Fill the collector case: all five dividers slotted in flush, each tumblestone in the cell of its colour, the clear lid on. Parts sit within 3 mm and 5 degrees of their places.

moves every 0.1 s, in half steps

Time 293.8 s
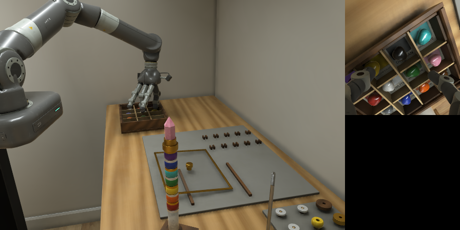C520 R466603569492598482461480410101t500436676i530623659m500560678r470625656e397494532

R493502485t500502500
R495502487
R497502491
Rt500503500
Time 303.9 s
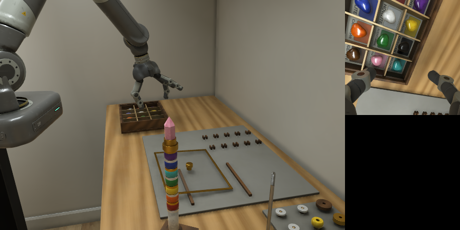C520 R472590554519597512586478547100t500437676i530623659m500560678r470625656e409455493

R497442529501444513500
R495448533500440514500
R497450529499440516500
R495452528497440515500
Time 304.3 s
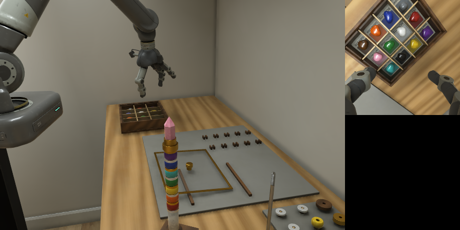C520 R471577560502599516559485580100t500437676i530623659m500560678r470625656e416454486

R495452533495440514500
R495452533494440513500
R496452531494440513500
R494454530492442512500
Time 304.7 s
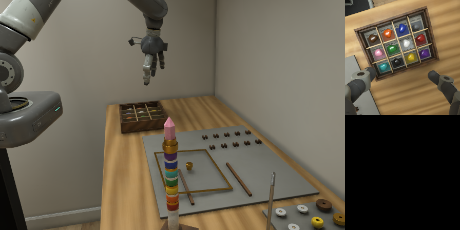C520 R469566567486599509517493598100t500437676i530623659m500560678r470625656e423460488

R493456532490446510500
R493464527490456508500
R495476518492468504500
R497488508496484502500
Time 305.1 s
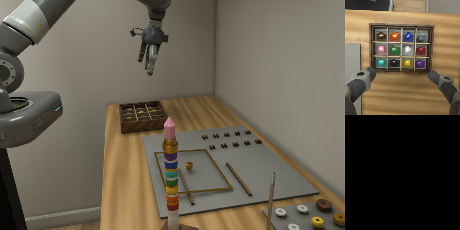C520 R468558572480598496481500598100t500437676i530623659m500560678r470625656e427467495

hold
R500500500500500500500
hold
R497502501500498500500
R487514505504488498500
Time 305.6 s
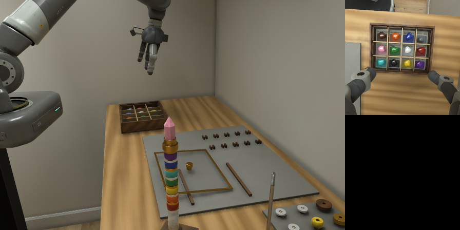C520 R467558573480598496480500598100t500437676i530623659m500560678r470625656e427468496

R470528511507474497500
R451538518509460497500
R440548524513450495500
R434550525515446496500
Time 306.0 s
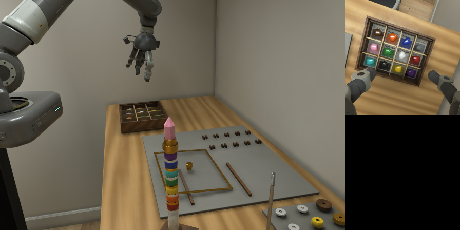C520 R458566577483599497452494588100t500437676i530623659m500560678r470625656e425466496

R434548525516444499500
R434550525514444500500
R434552525516444501500
R435550528515444503500
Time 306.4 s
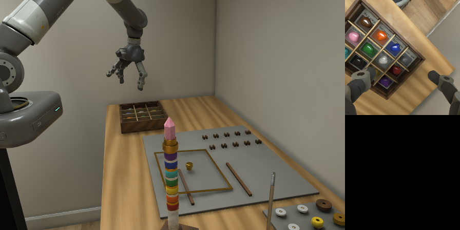C520 R445576582484599501423487562100t500437676i530623659m500560678r470625656e425467497

R437552525514444505500
R441560525513448506500
R449568521512456508500e516538526
R468566512508472506500e514534522
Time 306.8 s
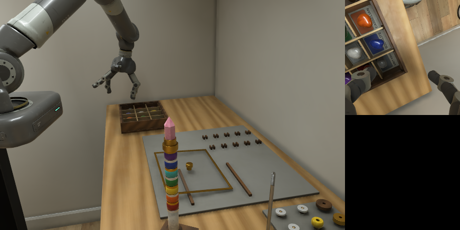C520 R430591588478598503404478520100t500437676i530623659m500560678r470625656e429475502

R488558504503488502500
R497542501
R500528500
R494514498
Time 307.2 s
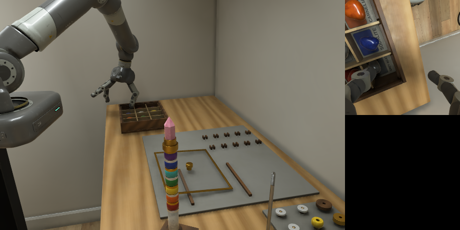C520 R428602589477597503404477514099t500437676i530623659m500560678r470625656e431480505

R490504500
R487500501
R486502503
R484502501t500499500
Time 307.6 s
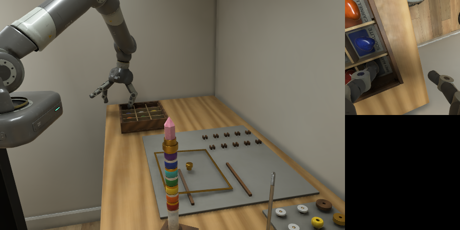C520 R426602589478597503404478514100t500437676i530623659m500560678r470625656e430480506

R484502501
R484504501
R487506501t500501501
R490506500501500503500
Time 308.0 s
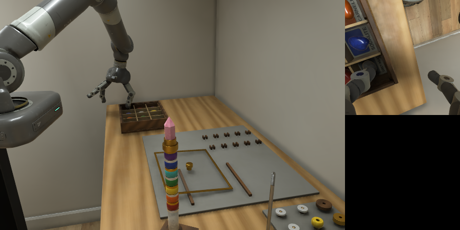C520 R423601590479598503403479514101t500436676i530623659m500560678r470625656e428479506

Rt500502501
R496506499
Rt500501500
hold
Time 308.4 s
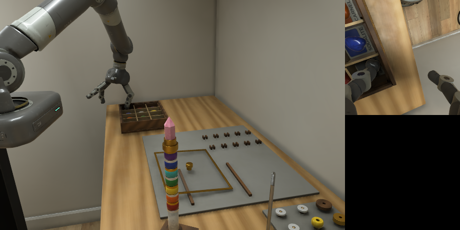C520 R422602590478597503404477514099t500437676i530623659m500560678r470625656e429479506

hold
R503480499
R504460501
R515452510497500493500
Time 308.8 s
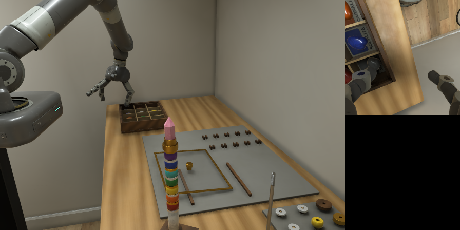C520 R422599590477597503404477514099t500438676i530623659m500560678r470625656e428477505

R531458522493500485500
R548482536489500480500
R560506544487498477500
R553516539490498479500
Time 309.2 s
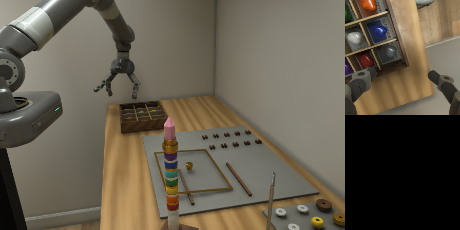C520 R433593597491600496401491515099t500438676i530623659m500560678r470625656e423481512

R537512528492500483500
R518504512
hold
hold
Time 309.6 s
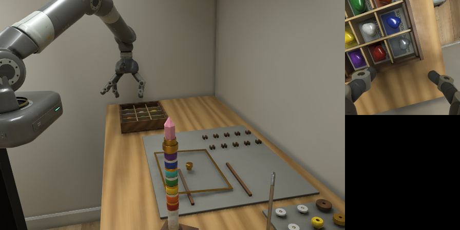C520 R438595600498600493401499515099t500438676i530623659m500560678r470625656e420485517

R501500498501500498500
hold
hold
R501500498500512500500
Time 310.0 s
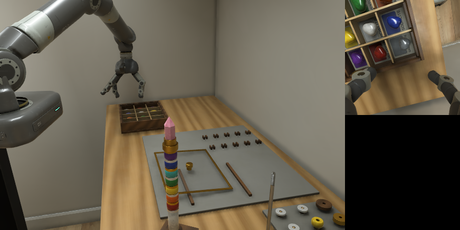C520 R438595600499600493401500515099t500438676i530623659m500560678r470625656e420485517

R502500497501526503500
R506502495502540504500
R510502492503552502500
R508500491505560503500
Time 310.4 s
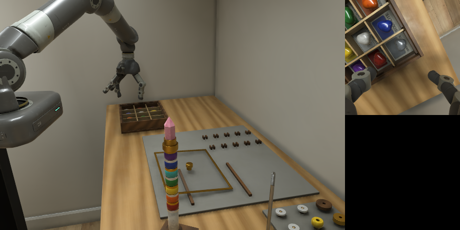C520 R439596599495600495410498544099t500438676i530623659m500560678r470625656e421484516

R507500493505562503500
R508500491505560503500
R508502491505560503500
R508500491504562501500
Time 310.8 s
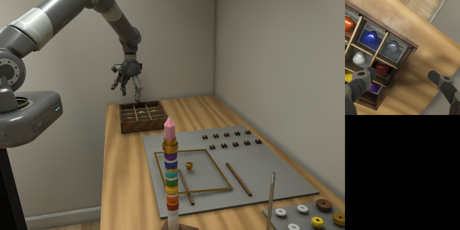C520 R441596598492600502441493580099t500438676i530623659m500560678r470625656e422480513

R508500491504562501500
R506500492506560502500
R508500491506560499500
R506500492506562499500
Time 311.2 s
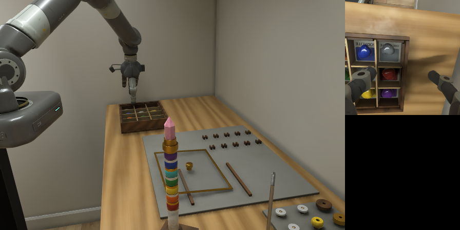C520 R443596596495599509485490598099t500438676i530623659m500560678r470625656e419475510

R505500493506562499500
R506502492504560498500
R506500492505560496500
R506500492503562495500
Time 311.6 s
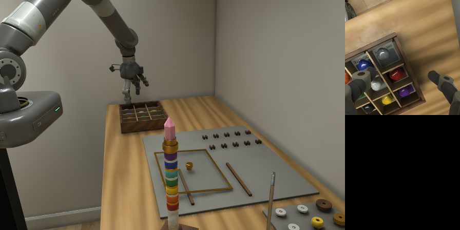C520 R444596595501599514526487596099t500438676i530623659m500560678r470625656e412471510

R507500493502562497500
R506502495503560495500
R505502493503560495500
R505502493502562494500e445504523
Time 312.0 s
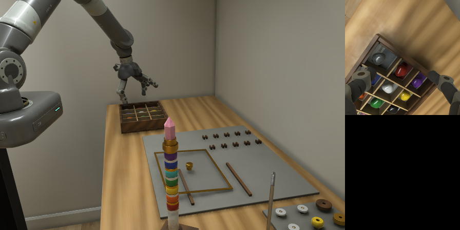C520 R446597593511598514567483572099t500438676i530623659m500560678r470625656e403469513

R506504495502558494500e447510527
R505514496501546496500
R505522496499532497500
R502528497499516497500
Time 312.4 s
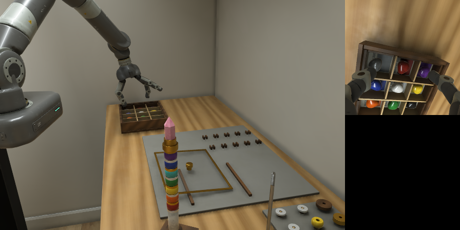C520 R448600592519598508590480538099t500438676i530623659m500560678r470625656e395472519

R500526500
R504516501500500500500
R509504504
R512502504
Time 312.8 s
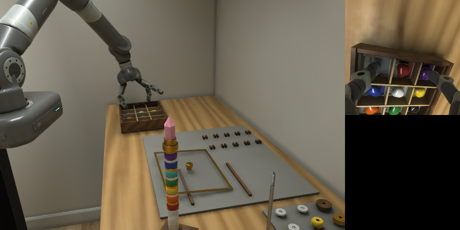C520 R449603592519598508591479536100t500437676i530623659m500560678r470625656e395474520

R512500504
R508500503
hold
R500500500
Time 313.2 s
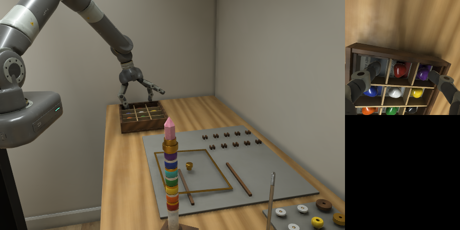C520 R450603593519598508591479536100t500437676i530623659m500560678r470625656e397475521

hold
hold
R500484500t500501500
R498468499t500501499
R498464499
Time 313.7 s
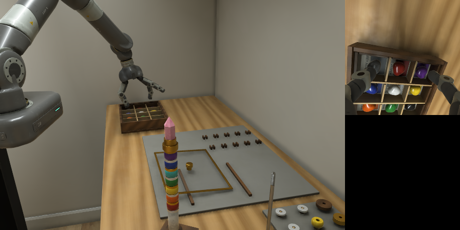C520 R450600593519598508591479536099t500438676i530623659m500560678r470625656e396473519

R498470499
R500484500
Rt500499501
hold
hold
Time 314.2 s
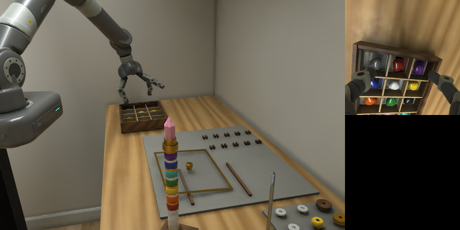C520 R450596593519598508591479536100t500437676i530623659m500560678r470625656e395471518

R508500481500496500500t500509500i500502498m500492500
R517500458499488502500t500512500m500489500
R526496430498480503500t500511500m500489500
R535496410498476503500t500507500i500502498m500488500
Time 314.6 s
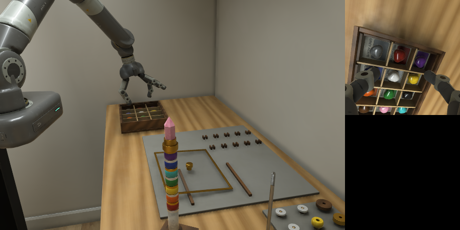C520 R453596584518598508588480544081t500446676i530622659m500551678r470625656e399467513

R539496401499474504500t500504500m500488500
R540496396497474505500t500509500m500488500
R540496396497472505500t500511500m500488500
R539496398497472505500t500512500m500487500
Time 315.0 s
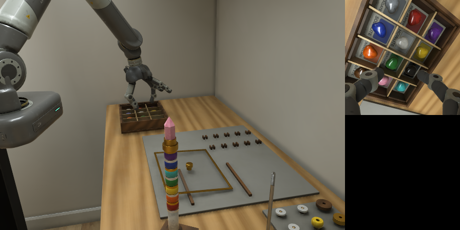C520 R462595562513599510577483562059t500454676i530622660m500537678r470625656e409459498

R539496398497474505500t500512500m500494500
R539498398497474505500t500513500m500494500
R541498397495472504500t500502499m500496499r500499501
R541498397496472502500t500505498i500501499m500488497r500496504
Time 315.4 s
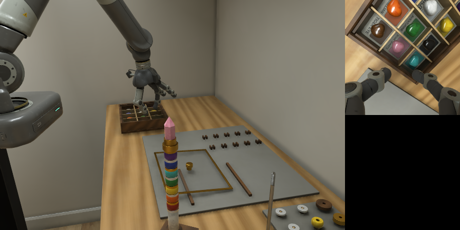C520 R470594541509599511564486576039t500466676i530622660m500529678r470625656e417454484

R539498398496472502500t500502499i500503497m500498499r500500501
R539498398495472504500t500507499i500501499m500494498r500497502
R540498399495472504500t500501501i500504496m500504502r500501499
R539498398495472504500t500501500i500504497m500499500
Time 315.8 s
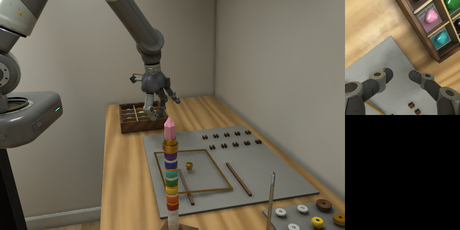C520 R479594516504600509543490590029t500470675i530620661m500522677r470620661e423452470

R539498398494472501500t500504499i500501499m500493498r500501499
R540498399494474501500t500501501i500504496m500503501r500505496e514500459
R540498399494474501500t500501501i500502498e516502460
R540498399494472501500r500505496e517502458
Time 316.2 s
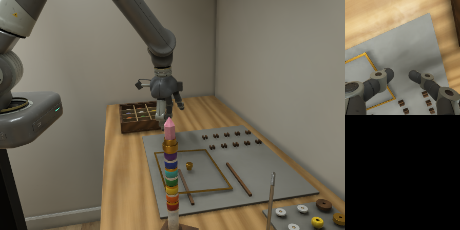C520 R488593493502600506523494597029t500471676i530624658m500524678r470622659e427452459

R539498398494472501500i500501499r500503497
R538498400494472501500m500501500
R539498401496472499500
R539498398496472499500
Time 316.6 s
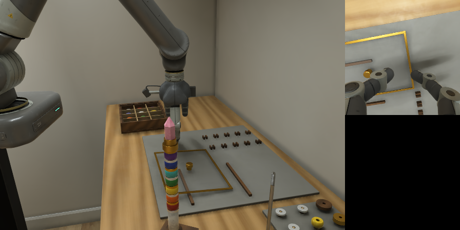C520 R497593470500600503501497600032t500471676i530625657m500526678r470625657e431453449

R536504401496474499500
R535510410496476499500
R527518436496482499500
R513524463496490499500
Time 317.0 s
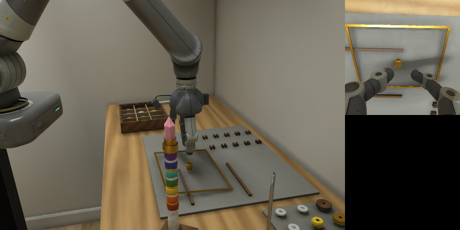C520 R504595451500600500483499599032t500471676i530625657m500526678r470625657e435456440

R505516486
R501504498
hold
R500500500500500500500
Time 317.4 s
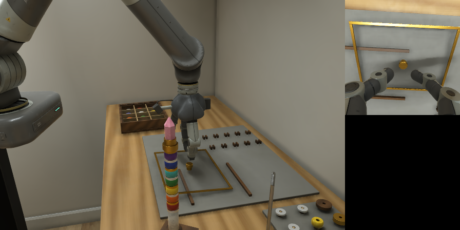C520 R505597449500600499481501598032t500471676i530625657m500526678r470625656e436458440

hold
hold
R501512503498500506500
R501526506498500511500
R502540504499500509500
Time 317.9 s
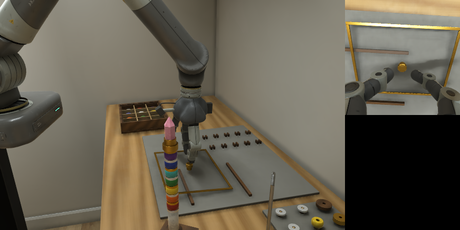C520 R505601449495600498481501598032t500471676i530625657m500526678r470625656e440460441

R502546501499500504500
R500540500499500502500
R500530500
R499516502
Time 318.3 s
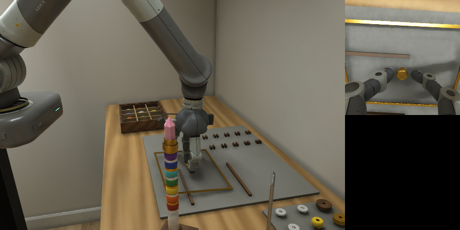C520 R505609449493600498481501598032t500471676i530625657m500526678r470625656e445466441

hold
hold
hold
Rt500505500m500495500
hold
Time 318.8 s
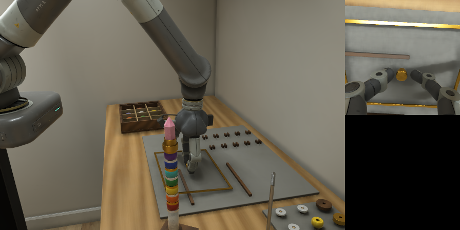C520 R505610449494600498481501598030t500472676i530625657m500525678r470625656e445466441

Rt500505500m500495500
Rt500505500m500494500
Rt500505500m500495500
Rt500500499m500494500
Rt500505498i500499501m500493497r500499501
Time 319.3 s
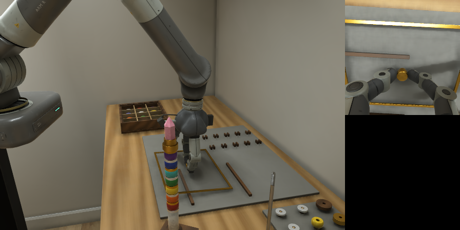C520 R505609449494600498481501598019t500477676i530625657m500519679r470625656e445466441

Rt500514495i500494505m500479491r500493506
Rt500523491i500493506m500469484
Rt500524489i500492506m500467482r500492506
Rt500524490i500492506m500465482r500492506
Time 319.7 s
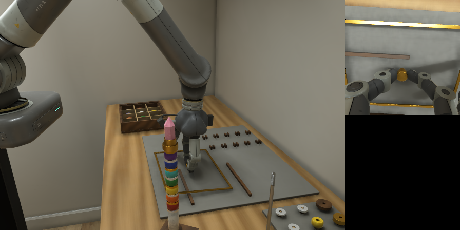C520 R505610449494600498481501598015t500479676i530618662m500517678r470618662e445466441

Ri500492506r500492506
Rt500523490i500492505r500492505
Ri500492505r500492505
Ri500492505r500492505
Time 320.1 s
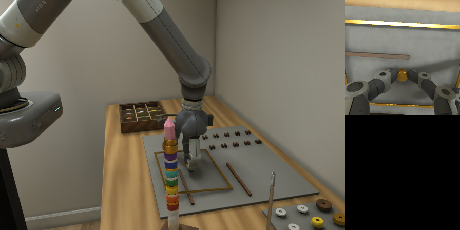C520 R505610449494600498481501598015t500479675i530608669m500517678r470608669e446466441

R500486500i500492505r500492505
R500466500i500492505r500492505
R497446508i500493504r500493503
R490428522
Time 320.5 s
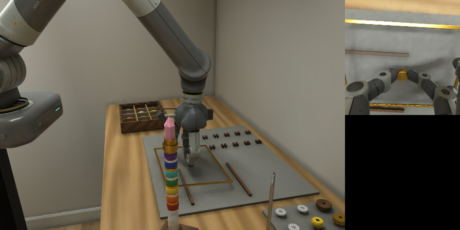C520 R505605450494600498481501598015t500480675i530600674m500517678r470600674e442462441

R482434548
R469456576501500498500r500498501
R461478595
R459488603
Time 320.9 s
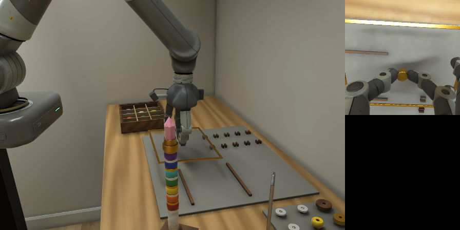C520 R499593465495600498481501598015t500480675i530597676m500517678r470595676e434455447

R459494603500500500500
R458496600e482492551
R458496600501500498500e483494549
R460496601
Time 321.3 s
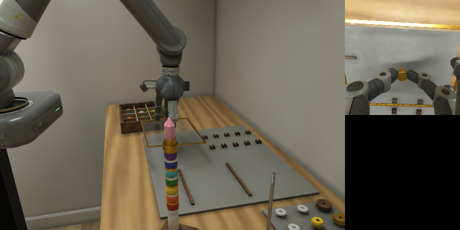C520 R490592485495600498481501598015t500480675i530597676m500517678r470595676e430454458

R460496601501500498500
R458496600
R458496600501498498500
R460496601
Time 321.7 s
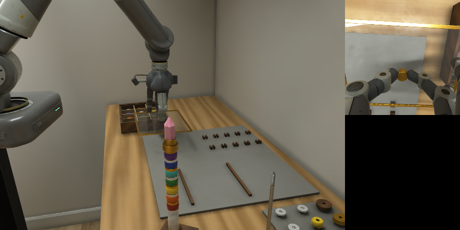C520 R480592511497600498481501598015t500480675i530597676m500517678r470595676e427454468

R460496601501500498500
R458494600
R457494601501500498500
R458496600
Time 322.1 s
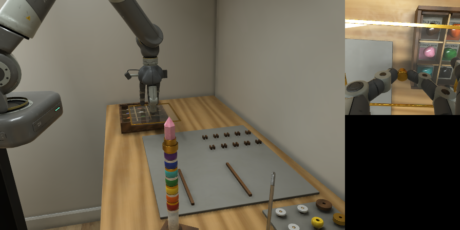C520 R472591531498600498481501598015t500480675i530597676m500517678r470595676e425456479

R460496601
R460496601504500498500
R459500598
R460506594501498498500
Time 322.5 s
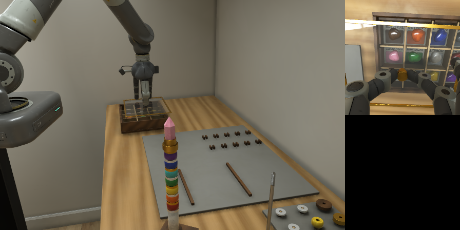C520 R462591557499600499481500598015t500480675i530597676m500517678r470595676e423461490

R468512578
R480520550501500498500
R491518523
hold
